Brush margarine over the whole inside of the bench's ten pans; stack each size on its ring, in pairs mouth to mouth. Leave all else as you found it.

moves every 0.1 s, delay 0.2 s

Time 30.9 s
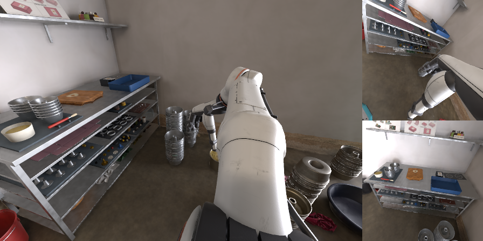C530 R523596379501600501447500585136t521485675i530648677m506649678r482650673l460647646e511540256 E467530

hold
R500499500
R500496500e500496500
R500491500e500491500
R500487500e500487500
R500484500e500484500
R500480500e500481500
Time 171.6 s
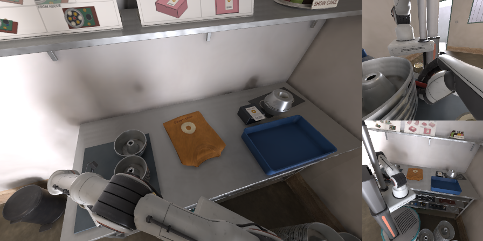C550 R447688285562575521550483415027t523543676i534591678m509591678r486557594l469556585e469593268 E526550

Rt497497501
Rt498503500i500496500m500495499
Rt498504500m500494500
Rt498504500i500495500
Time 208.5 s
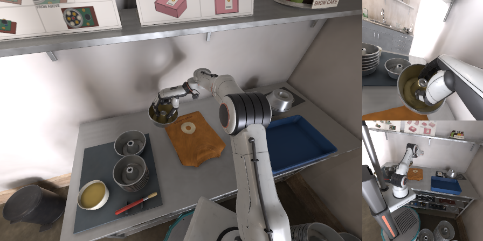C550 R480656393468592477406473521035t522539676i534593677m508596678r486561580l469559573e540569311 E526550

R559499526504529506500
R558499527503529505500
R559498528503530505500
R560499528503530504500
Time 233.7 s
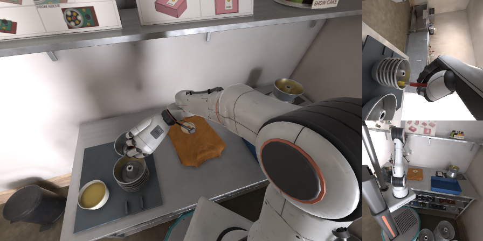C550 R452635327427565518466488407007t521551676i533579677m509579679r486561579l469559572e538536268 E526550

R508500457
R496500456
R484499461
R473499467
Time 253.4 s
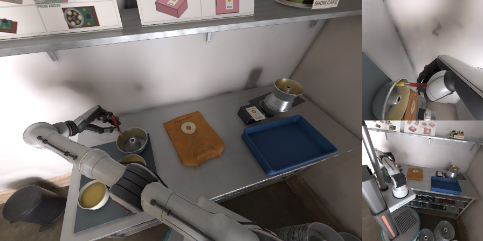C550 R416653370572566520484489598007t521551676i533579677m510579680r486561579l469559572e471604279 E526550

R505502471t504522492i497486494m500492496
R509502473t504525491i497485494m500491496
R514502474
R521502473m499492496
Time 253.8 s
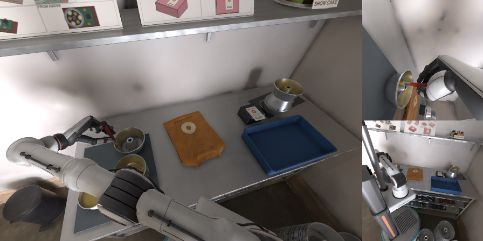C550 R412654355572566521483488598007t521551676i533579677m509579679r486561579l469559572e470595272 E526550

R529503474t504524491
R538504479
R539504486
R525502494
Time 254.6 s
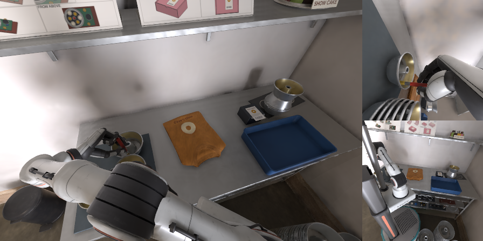C550 R430657340572567520483488598007t521551676i532580677m509578679r486561579l469559572e481568264 E526550

R524501507
R538504515
R540505525
R529505533t502519494i498487495m499495497
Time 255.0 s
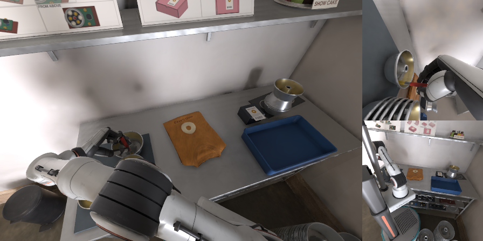C550 R436658343572566520483488598007t521550676i533580677m509579679r486561579l469559572e483566265 E526550

R517505539t503521493i498486495m499493497
R506505542t504524491i497485494m499491496
R494504542i497485494
R483505538
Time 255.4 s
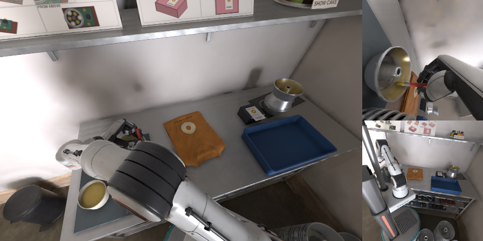C550 R447660358572567519484489598007t520551676i533579677m509580679r486561579l469559572e488563270 E526550

R473505530
R465505521
R460504510
R459504499
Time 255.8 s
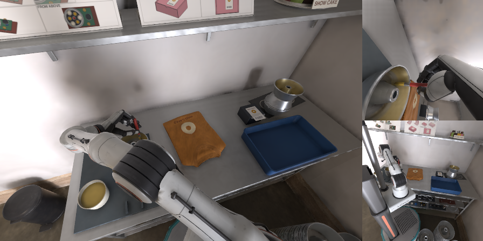C550 R440662371572566519484490598007t520551675i533579677m509580680r486561579l469559572e483575279 E526550

R461505486
R467505477
R475502468t505523492
R485499464t505521492
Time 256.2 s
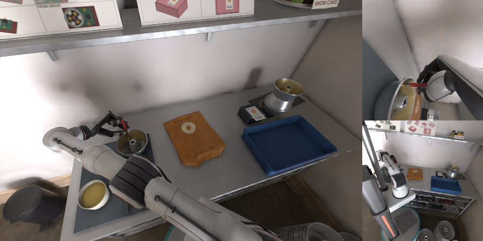C550 R423664372572566519484489598007t520551675i533579677m509580680r486561579l469559572e474595280 E526550

R495499460t504518494i497487495m500493496
R506499460
R518499464t504521493i497486494m500492496
R527498470t504524492i497485494m499491496
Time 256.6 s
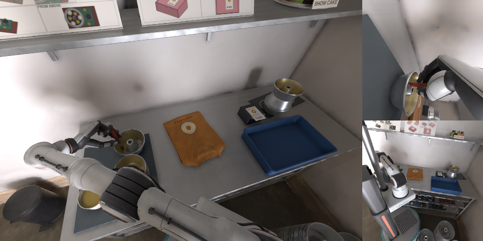C550 R415665355572566521483488598007t520551676i533579677m509579679r486561579l469559572e471596273 E526550

R535499479t504524491
R540499488
R542499500
R540499511
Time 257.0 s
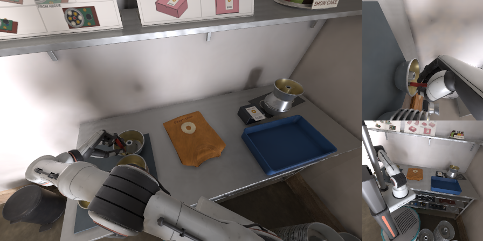C550 R427665344572566521483488598007t521551676i533579677m509578679r486561579l469559572e476577267 E526550

R535500522t503523492
R527499529t503517494i498487495m500495498
R518499536t503516495i498488496
R507499539t503518494i498487495
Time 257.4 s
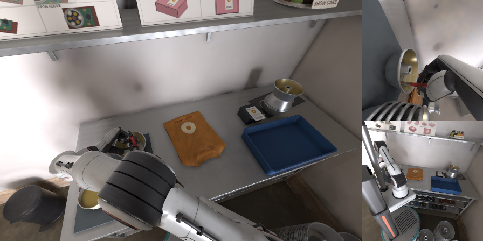C550 R442665350572567520483488598007t520551676i533580677m509579679r486561579l469559572e484566268 E526550

R495500539t504521493i497486494m499492496
R485499535t504524491i497485493m499491495
R475499529
R468499522i497485494
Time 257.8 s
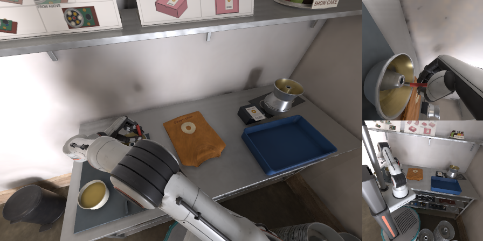C550 R444665366572566519484489598007t520551676i533579677m509579680r486561579l469559572e485570276 E526550

R462499511
R464499503
R479499499
hold
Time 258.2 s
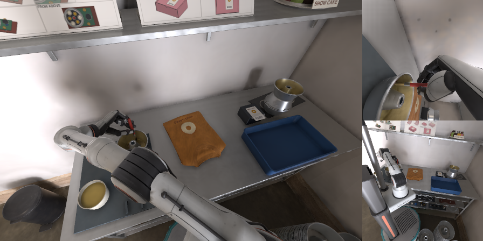C550 R430665374572566519484490598007t520551675i533579677m509579679r486561579l469559572e478586281 E526550

Rt505523492
Rt504515495i498488496m500494497
R496500496
R483499488
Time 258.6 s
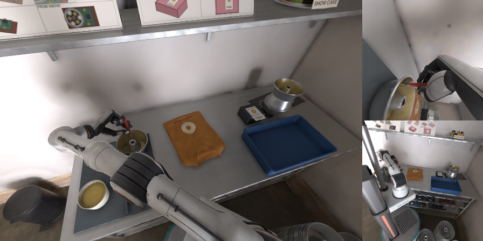C550 R426665374572566520483489598007t520551675i533579677m509579679r486561579l469559572e476592281 E526550

R476498479
R487496472t504517495
R504493472t504519494i497488495m499493497
R513491478t504521493i497486494m499492496
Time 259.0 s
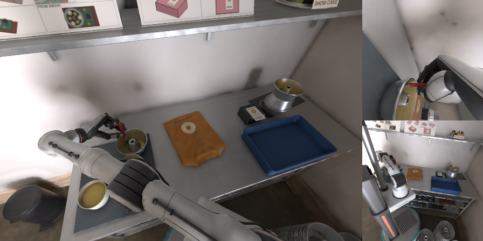C550 R419665368572566520483489598007t520550675i533579677m509579679r486561579l469559572e473597278 E526550

R513488487t505524492i497485494m499491496
R512478494
R508473495t505521493i498487494m500493496
R499487489t504518494i498488495m500494497
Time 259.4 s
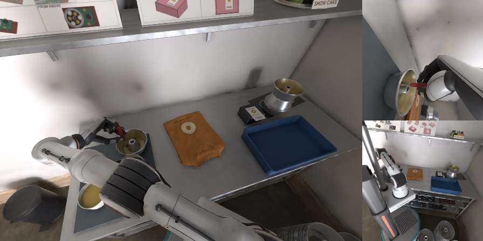C550 R423661360572566521483488598007t520551676i533579677m509579679r486561579l469559572e475585274 E526550

R493507482
R500519478t504519494i497487495m499493497
R512518480t504517495i498488496m500494498
R520510490m500494497
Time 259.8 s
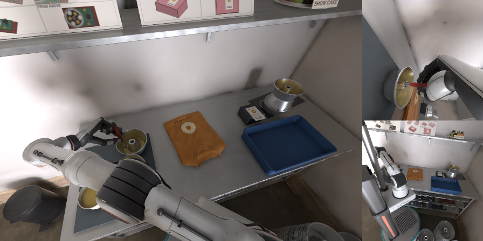C550 R422658354572567520483488598007t520551676i533579677m509579679r486561579l469559572e476581271 E526550

R520497502t504520493i497487495m500493496
R513481508t504523492i497486494m499492496
R508474507t504524492i497485494m499491496
R511487497t504521493i497486495m499493497
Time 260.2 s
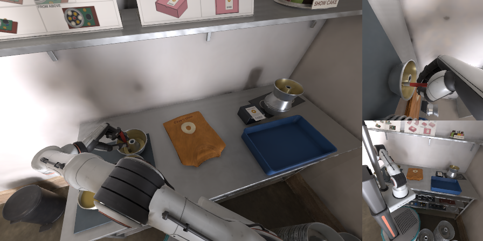C550 R429661351572566520483488598007t520551676i533579677m510579679r486561579l469559572e478575269 E526550

R518506491t504520494i497487495
R524518498t504521493i497486494m499492496
R522519510t504516495i498488495m500495497
R511511518t504517494m500494497
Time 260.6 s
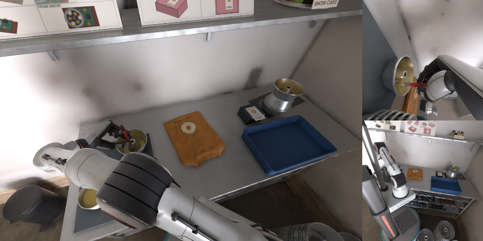C550 R435658351572567520483489598007t520551676i533579677m509579680r486561579l469559572e482569269 E526550

R499498519
R492480511t504519494i497488495
R495474506i497487495m499493497
R504487510i497488495m499494497
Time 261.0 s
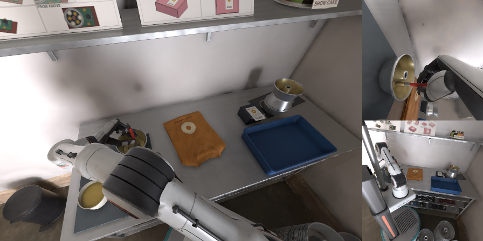C550 R438661357572566520483489598007t520550676i533579677m510579679r486561579l469559572e483570272 E526550

R510507518t504520493i498487495m499493497
R503519523t504517494i498488495m500494497
R491519520
R483511508
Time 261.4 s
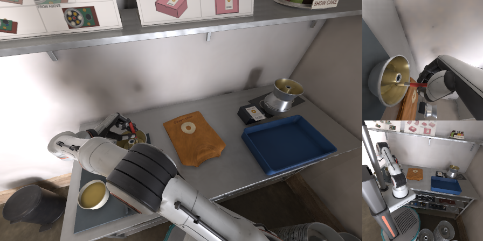C550 R438658363572566520484489598007t520551676i533579677m509579679r486561579l469559572e484570274 E526550

R482497497t505520493i497487495m499493497
R488480490t505521493
R496469492t504517495i498489496m500495498
R501469501
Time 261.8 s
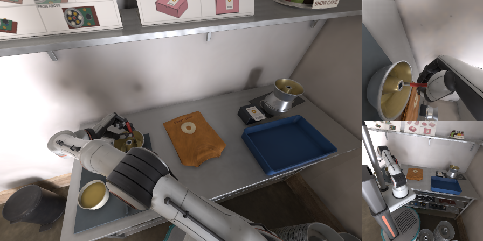C550 R432661366573566520484489598007t520551676i533579677m509579679r486561579l469559572e480579276 E526550

R503477508t504519494i498487495m500494497
R503488507
R502497502t503517495i497488496m499495498
Ri497488495m499495497
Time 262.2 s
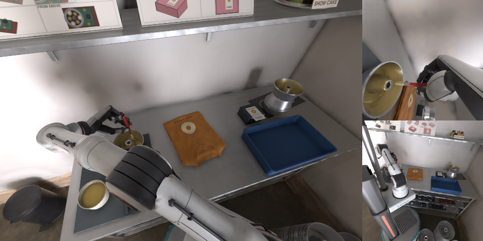C550 R432649367572566520483489598007t521550676i533579677m510579679r486561579l469559572e482574275 E526550

hold
R500495499
R497483500501498500500i498489496
R489474499502493501500
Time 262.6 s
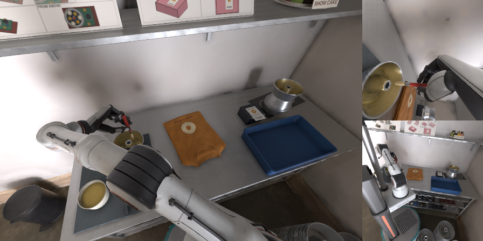C550 R432649367572566520483489598007t520550676i533579677m509579679r486561579l469559572e482574275 E526550

R474481497503485503500
R459493494503477505500t504517494i498488495
R450503488502473506500t504520493i498487495m500493497
R446506482501471508500t504523492i498485494m500492496
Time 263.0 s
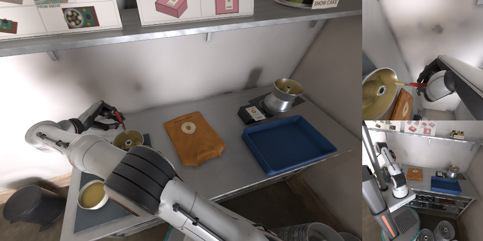C550 R423641367566567533469485594007t520551676i533580677m509579679r486561579l469559572e483570273 E526550

R447511475499470509500t504524491m500491496
R450514470496470509500i497485494
R454518466493471509500
R460520465491472509500t504524491
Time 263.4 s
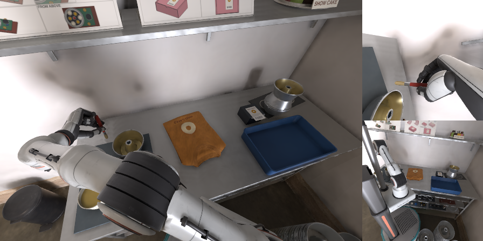C550 R398645360540572556434480573007t521551676i534579677m510579679r486561579l469559572e486564266 E526550

R466522462489472508500
R472521460488473507500
R478521459487474506500
R484519459486475506500
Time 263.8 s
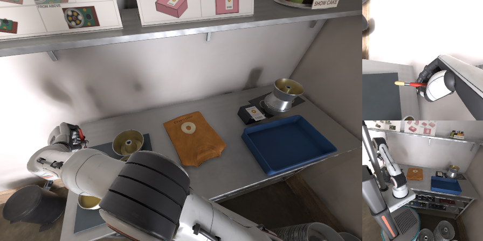C550 R381653347513580558414480547007t521551676i533579677m510579679r486561579l469559572e490558264 E526550

R489517459484476505500
R493514459484476504500
R497510461485477503500
R502508462486478502500
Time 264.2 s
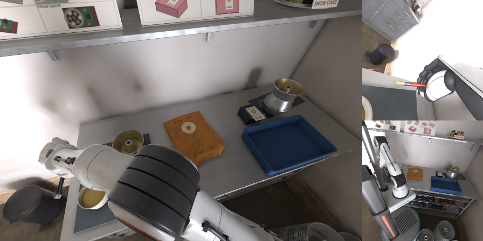C550 R370663326486591539403479513007t521551676i533579677m510579679r486561579l469559572e493556265 E526550

R507506461485478500500
R510504460485476500500
R515502459485475498500
R520500461486475497500
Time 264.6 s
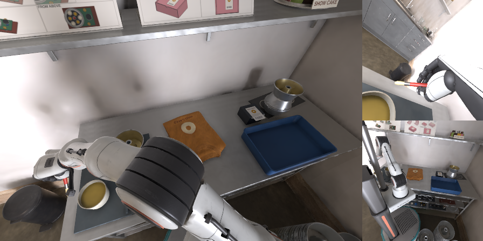C550 R370666307475596514404478484007t521551676i533579677m510579679r486561579l469559572e495555268 E526550

R526500463487473495500
R531501465489473494500
R536502469490473492500
R540502471491471490500
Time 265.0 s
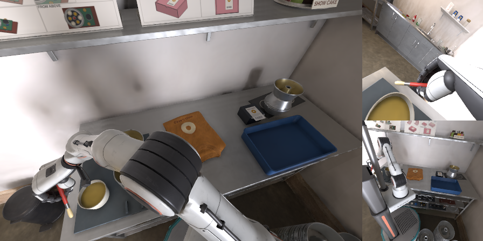C550 R377667291478597491413477456007t521551676i533579677m510579679r486561579l469559572e494558272 E526550

R543505477493472488500
R545507481494472488500
R548509486495471487500
R548510490497472486500
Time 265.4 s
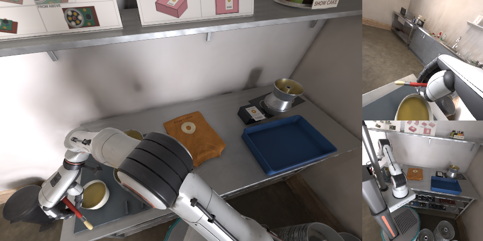C550 R394668278498597476435481427007t521551676i533579677m510579679r486561579l469559572e491562275 E526550

R547510495498472486500
R547511498498471486500
R545512502498472486500
R543512506499472485500
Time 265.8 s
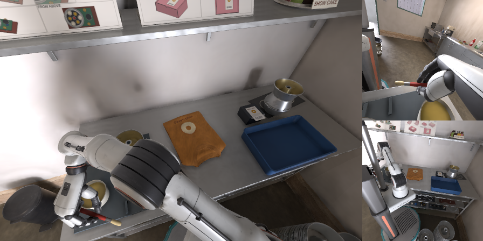C550 R418672273528593479472487405007t521551676i533579677m510579679r486561579l469559572e486569275 E526550

R540511510499472486500
R537511513499472486500
R531510514500474487500
R524508515500478489500
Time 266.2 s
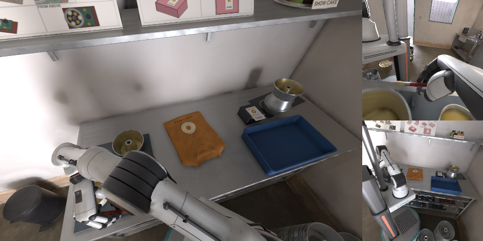C550 R435676276549587492506487401007t521551676i533579677m510579679r486561579l469559572e479578274 E526550

R518506513500483491500
R512504510500487494500
R507502505500493496500
Rt504518494i497487495m499495498
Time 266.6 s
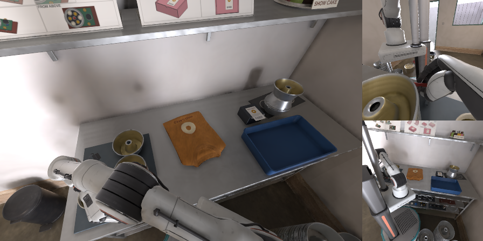C550 R446679284562578511537483409007t521551676i533579677m510579679r486561579l469559572e474585271 E526550

Rt504516495i497488496
R502500500501500500500
hold
hold
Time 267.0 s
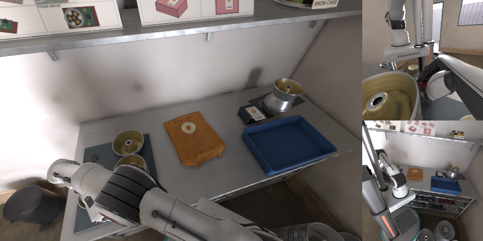C550 R447679285563576513540482410007t521551676i533580677m509579680r486561579l469559572e473587271 E526550

R501507500
R501514500
R502515500
R502512500t504518494i498487495
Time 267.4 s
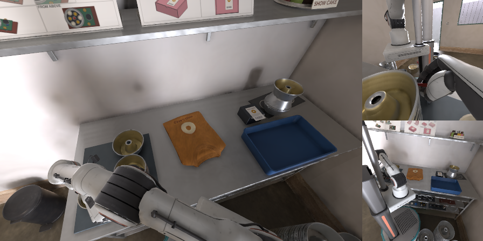C550 R447682285563576514540483410007t521551676i533579678m509579680r486561579l469559572e472588271 E526550

R501510500t504517494i498488495
R501509500
R501505500
hold
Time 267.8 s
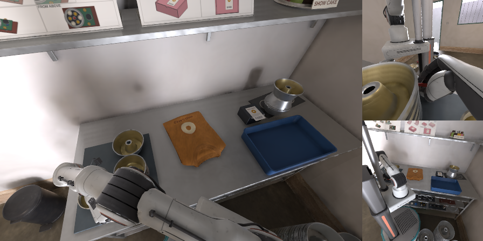C550 R447687285564576514540483410007t521550676i533579677m509579680r486561579l469559572e471592271 E526550

Rt504519494i497487495
Rt504522492i497486494m499493496
Rt503518494i498489495m499494497
Rt501506498i500496498m500498499
Rt500499500i500501500m500500501
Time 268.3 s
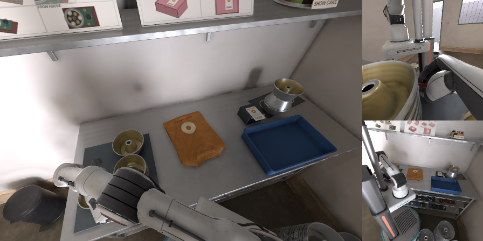C550 R447688285563576514540483410007t521551676i533579677m509579679r486561579l469559572e471593271 E526550

Rt500498500m500501500
Rt500498500i500502500m500502500
Rt500498500i500502500m500503500
Rt501495500i500506500m500508500r500499502l500499502
